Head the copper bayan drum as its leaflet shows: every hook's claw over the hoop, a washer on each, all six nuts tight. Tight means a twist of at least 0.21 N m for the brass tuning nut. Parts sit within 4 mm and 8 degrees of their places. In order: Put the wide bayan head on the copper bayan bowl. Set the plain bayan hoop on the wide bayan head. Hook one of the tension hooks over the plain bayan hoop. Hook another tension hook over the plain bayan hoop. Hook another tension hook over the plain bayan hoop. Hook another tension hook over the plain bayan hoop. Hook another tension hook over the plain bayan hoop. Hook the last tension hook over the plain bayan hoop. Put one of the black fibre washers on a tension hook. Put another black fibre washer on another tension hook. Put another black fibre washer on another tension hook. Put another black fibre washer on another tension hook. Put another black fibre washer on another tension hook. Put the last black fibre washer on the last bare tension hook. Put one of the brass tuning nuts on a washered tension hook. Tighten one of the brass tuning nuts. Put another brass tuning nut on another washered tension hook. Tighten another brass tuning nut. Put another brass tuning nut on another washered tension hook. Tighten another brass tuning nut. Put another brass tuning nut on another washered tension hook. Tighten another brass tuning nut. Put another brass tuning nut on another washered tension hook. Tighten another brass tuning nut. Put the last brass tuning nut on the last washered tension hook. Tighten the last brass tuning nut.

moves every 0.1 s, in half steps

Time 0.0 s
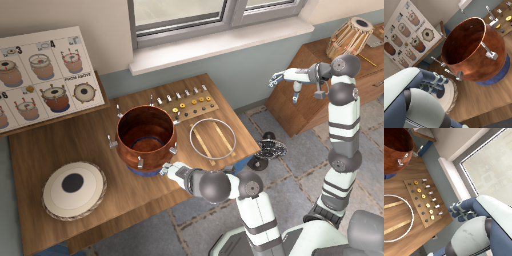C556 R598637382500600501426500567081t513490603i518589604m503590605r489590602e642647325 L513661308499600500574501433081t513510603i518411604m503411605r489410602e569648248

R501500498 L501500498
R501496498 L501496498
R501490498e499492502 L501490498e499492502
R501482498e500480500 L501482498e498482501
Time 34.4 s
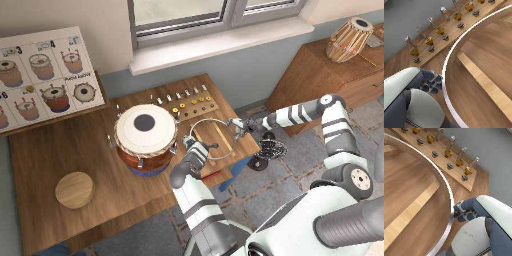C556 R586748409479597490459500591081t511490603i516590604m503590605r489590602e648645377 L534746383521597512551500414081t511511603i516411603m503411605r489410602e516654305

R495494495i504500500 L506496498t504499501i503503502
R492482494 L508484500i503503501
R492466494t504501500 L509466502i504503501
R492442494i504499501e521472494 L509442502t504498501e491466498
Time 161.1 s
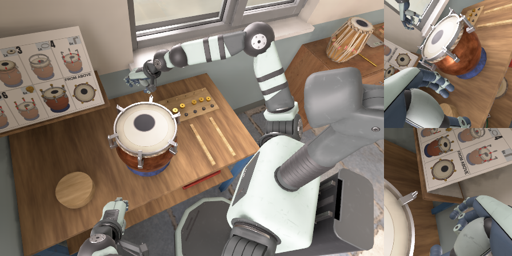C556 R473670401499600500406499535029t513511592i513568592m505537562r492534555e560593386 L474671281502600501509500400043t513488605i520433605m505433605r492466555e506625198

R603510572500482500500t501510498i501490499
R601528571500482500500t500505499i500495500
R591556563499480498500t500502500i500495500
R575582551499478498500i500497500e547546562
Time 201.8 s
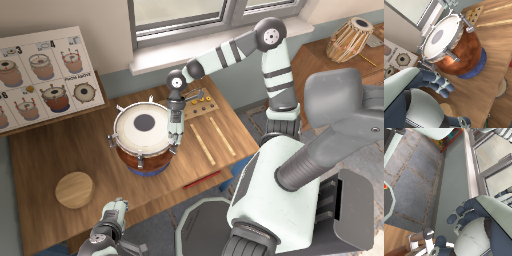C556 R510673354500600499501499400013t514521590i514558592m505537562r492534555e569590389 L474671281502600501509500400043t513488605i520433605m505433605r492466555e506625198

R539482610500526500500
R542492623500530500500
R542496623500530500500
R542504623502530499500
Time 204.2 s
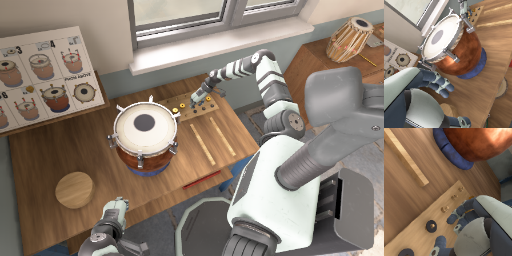C556 R539742441500600500415500447014t514521590i514558591m505537562r492534556e589641423 L474671282502600500509500400043t513488605i520433605m505433605r492466555e506625198

R501498498
hold
hold
R499496496
hold
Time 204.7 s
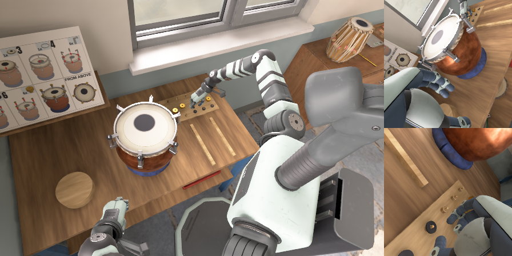C556 R538742441500600500415500447014t514521590i514558591m505537562r492534556e589641423 L474671282502600500509500400043t513488605i520433605m505433605r492466555e506625198

hold
R501498498
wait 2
R500506494
R497514488
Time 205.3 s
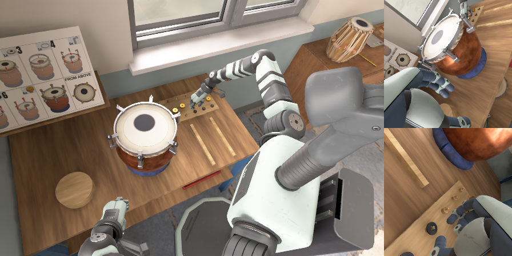C556 R538743440500600500415500447014t514521590i514558591m505537562r492534556e589641423 L474671282502600500509500400043t513488605i520433605m505433605r492466555e506625198

R496522486
R497526488502500501500
R500524492
R501516496
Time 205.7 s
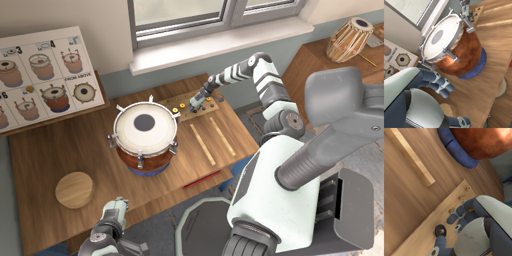C556 R537749438500600501415500447014t514521590i514558591m505537562r492534556e587644423 L474671282502600500509500400043t513488605i520433605m505433605r492466555e506625198

R501508498
hold
R502500499
Rt500501500i500499500
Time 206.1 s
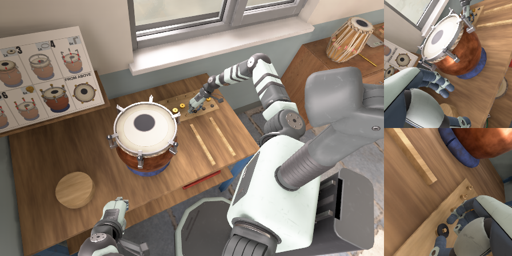C556 R537749438500600501415500447014t514521590i514558591m505537562r492534556e587645423 L474671281502600500509500400043t513488605i520433605m505433605r492466555e506625198

Rt500504500i500496500
Rt500505500i500495500
Ri500495500
Ri501495500
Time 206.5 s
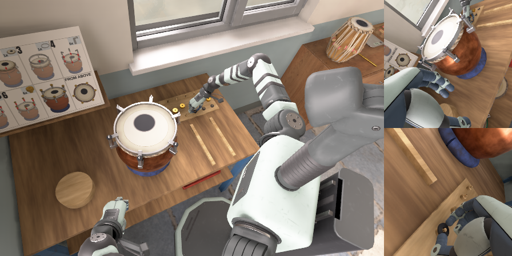C556 R537749438500600501415500447007t514525591i515553592m505537562r492534556e587646423 L474671282502600500509500400043t513488605i520433605m505433605r492466555e506625198

Rt500497500i500499500
Rt500500499i500498499m500500499r500500499
Rt500502498i500497498m500500497r500500497
Rt501504498i501496498
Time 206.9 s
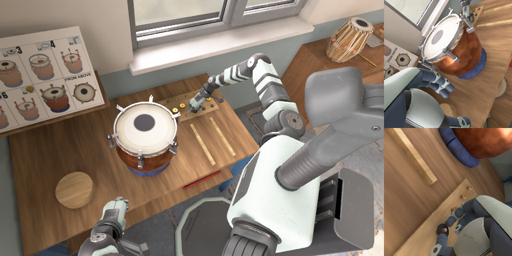C556 R537749438500600501415500447007t514525590i515552591m505537560r492534554e587646423 L474671282502600500509500400043t513488605i520433605m505433605r492466555e506625198

Rm500500497
Rm500500497r500500498
R501498498t500503499r500500498
Rm500500497r500500498
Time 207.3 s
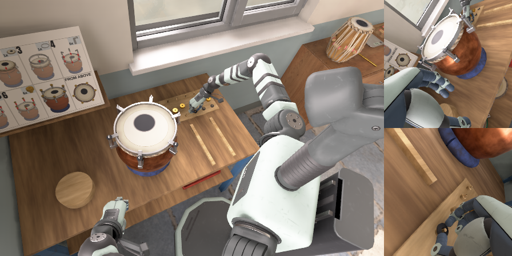C556 R537749438500600501415500447007t515525590i515552591m505537557r492534551e587645423 L474671282502600500509500400043t513488605i520433605m505433605r492466555e506625198

Rr500500498
R501486498
R501470498
R499456496m500501499r500501499
